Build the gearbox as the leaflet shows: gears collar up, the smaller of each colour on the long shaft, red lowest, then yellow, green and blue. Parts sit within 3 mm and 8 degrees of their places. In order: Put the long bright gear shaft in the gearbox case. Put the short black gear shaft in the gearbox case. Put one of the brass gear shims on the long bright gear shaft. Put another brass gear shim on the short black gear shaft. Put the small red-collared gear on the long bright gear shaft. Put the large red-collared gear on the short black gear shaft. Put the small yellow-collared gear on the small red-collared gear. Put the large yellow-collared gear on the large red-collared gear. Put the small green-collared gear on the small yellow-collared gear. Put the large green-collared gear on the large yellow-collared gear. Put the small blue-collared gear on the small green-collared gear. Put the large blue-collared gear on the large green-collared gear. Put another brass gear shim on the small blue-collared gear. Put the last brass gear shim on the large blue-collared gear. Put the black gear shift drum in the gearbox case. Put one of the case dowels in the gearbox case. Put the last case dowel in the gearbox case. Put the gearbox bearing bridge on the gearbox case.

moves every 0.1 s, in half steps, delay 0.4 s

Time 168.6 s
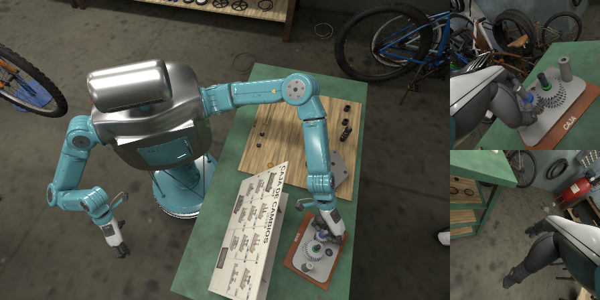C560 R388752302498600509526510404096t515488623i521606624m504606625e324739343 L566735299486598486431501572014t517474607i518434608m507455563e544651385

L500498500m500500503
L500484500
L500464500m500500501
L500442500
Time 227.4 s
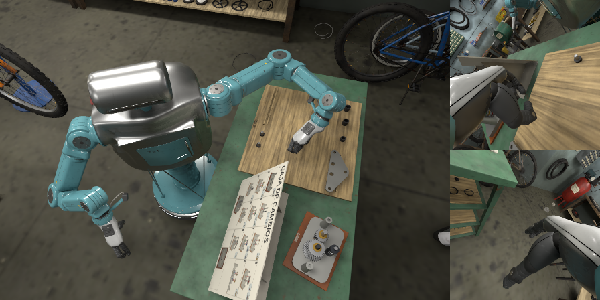C560 R388752303498600509526510404096t515488623i521606624m504606625e324740342 L555728380501599488582506557010t518471607i518435608m506456574e539691455

L452516549498540500500e475510522
L452518549500538500500e475492522
L453518547500538500500e476470524
L454518549498538500500e476456524
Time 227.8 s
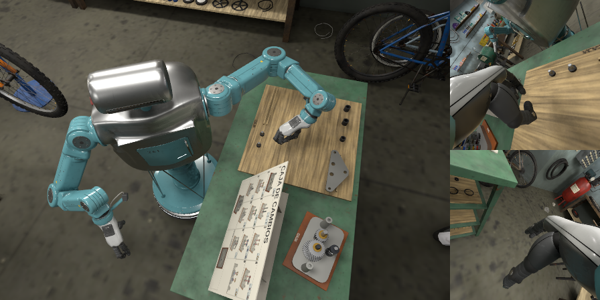C560 R388752302498600509526510404096t515488623i521606624m504606625e324739343 L544732391498599487595506531010t518471607i518435608m506456574e535692461

L459518544498534500500e477466520
L464518537500530500500e482470515
L472516527500524502500e489472508
L481516520500516502500e494476503
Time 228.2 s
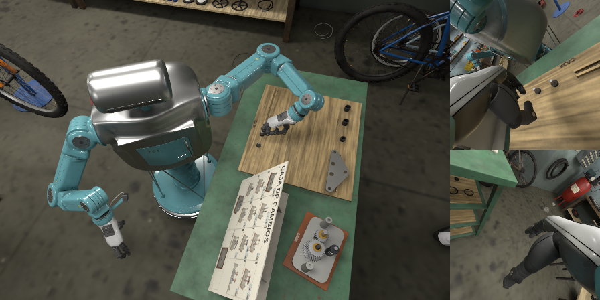C560 R388752302498600509526510404096t515488623i521606624m504606625e324739342 L534735401495599487600506503010t518471607i518435608m506456574e529691466

L490512512500510500500e496486503
L495506505500504500500
hold
hold
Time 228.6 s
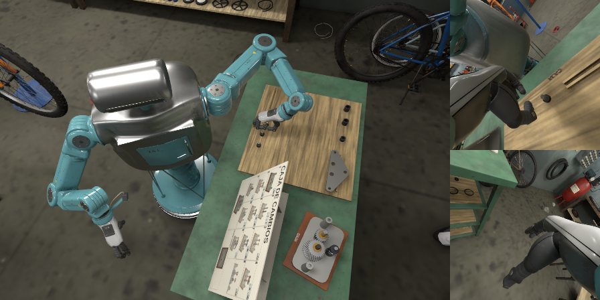C560 R388752303498600509526510404096t515488623i521606624m504606625e324739343 L526739409492599487598506480010t518471607i518435608m506456574e525684469

hold
L501514506
L502530510
L502540510
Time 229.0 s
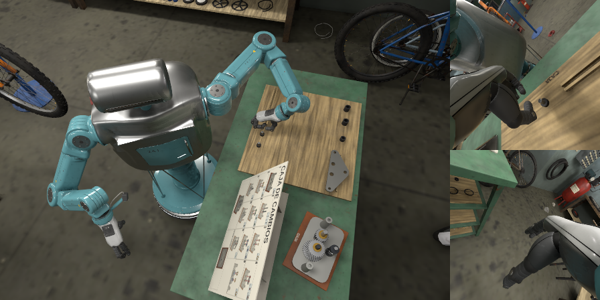C560 R388752302498600509526510404096t515488623i521606624m504606625e324739343 L524741411491599488597506476010t518471607i518435608m506456574e525682470

L501542506
L500534502
L500522500
L500510500
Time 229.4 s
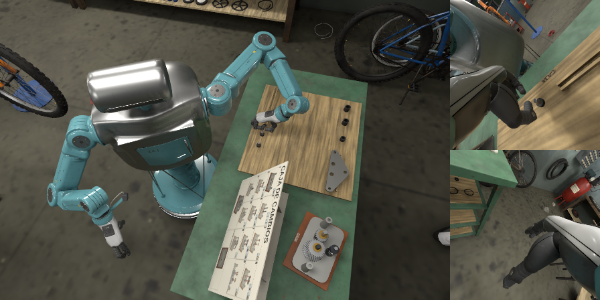C560 R388752302498600509526510404096t515488623i521606624m504606625e324739343 L524745412491599488597506476010t518471607i518435608m506456574e524682470

hold
hold
Lt500497500i500503500
Lt500495500i500505500
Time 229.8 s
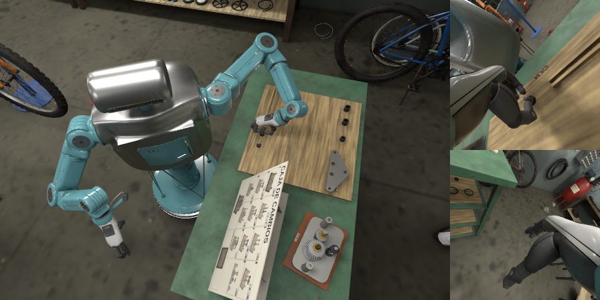C560 R388752302498600509526510404096t515488623i521606624m504606625e324739343 L524751413491599488597506476010t518471607i518435608m506456574e525683469

Li500505500
Li501505500
Li501505500
Lt500499500i501505500
Lt500498500i500503500
Lt500500499i500501499
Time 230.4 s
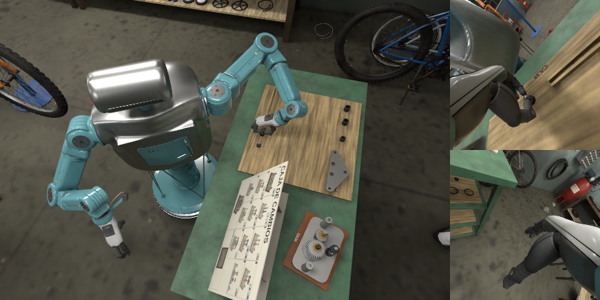C560 R388752302498600509526510404096t515488623i521606624m504606625e324739343 L525751413491599488597506476004t518467607i518439608m506456574e525683469

Lt500498497i500503497m500500497
Lt501496497i501505497
Lm500500497
L500498500t501495498i501506498m500500497
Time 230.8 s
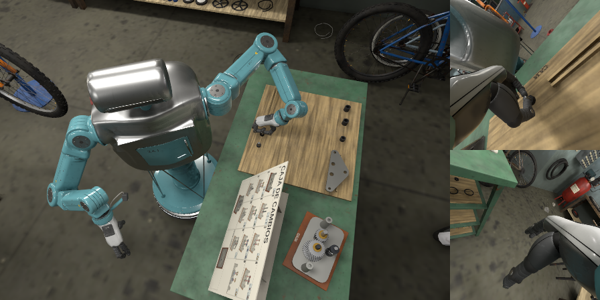C560 R388752302498600509526510404096t515488623i521606624m504606625e324739343 L524751413491599488597506476000t518466607i519444609m506456574e525683469

L500492500m500500497
L500486500t500494498i501506497m500500497
L500482500m500500497
L500480500m500500497
